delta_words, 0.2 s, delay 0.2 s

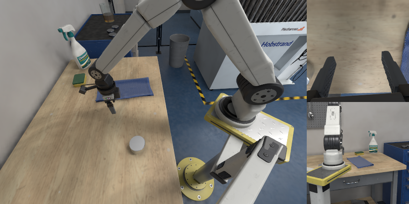R -180 438 348, 0 100 0, -16 0 99, 68. Camera 531, 0 77 64, 100 0 0

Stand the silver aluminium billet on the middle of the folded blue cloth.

R right 74 down 3 near 72 tipaway 0
